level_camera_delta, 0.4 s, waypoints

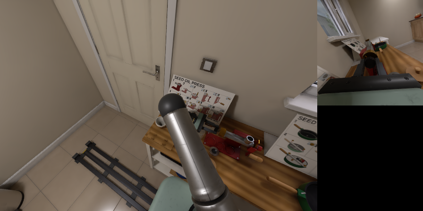R 336 618 350, 87 0 -50, -48 29 -83, 30. Base. Head 29 49. Camera 1588, 0 76 66, 100 0 0

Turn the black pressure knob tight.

R500500499592501446491 B500500500
